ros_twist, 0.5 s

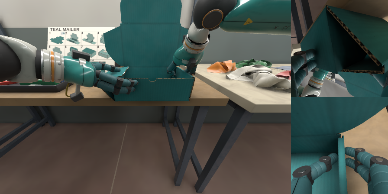R 598 -136 848, 65 0 -76, 1 -100 1, 11, tips 0 -11 145, 12 16 146, -12 17 147. L 489 69 875, 63 -71 -31, 78 58 26, 89, tips 0 55 145, 12 -51 147, -12 -51 147. Base. Head 0 28. Camera 190 0 963, 88 0 -47, 0 -100 0

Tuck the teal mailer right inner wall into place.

right_twist: {linear: {x: -0.001, y: 0.000, z: 0.001}, angular: {x: 0.00, y: 0.00, z: 0.00}}
right_gripper: {position: 0.015}
right_thumb: {thumb_x: 0.000, thumb_y: -0.011, thumb_z: 0.003}
right_index: {index_x: 0.000, index_y: -0.002, index_z: 0.000}
right_middle: {middle_x: 0.000, middle_y: -0.003, middle_z: 0.000}
left_twist: {linear: {x: -0.007, y: 0.007, z: 0.013}, angular: {x: 0.14, y: -0.15, z: -0.09}}
left_gripper: {position: 0.092}
left_thumb: {thumb_x: 0.000, thumb_y: 0.014, thumb_z: 0.000}
left_index: {index_x: 0.000, index_y: -0.014, index_z: 0.000}
left_middle: {middle_x: 0.000, middle_y: -0.010, middle_z: 0.000}
cmd_vel: {linear: {x: 0.000, y: 0.000}, angular: {z: 0.000}}
head: {pan: 0.00, tilt: 0.00}
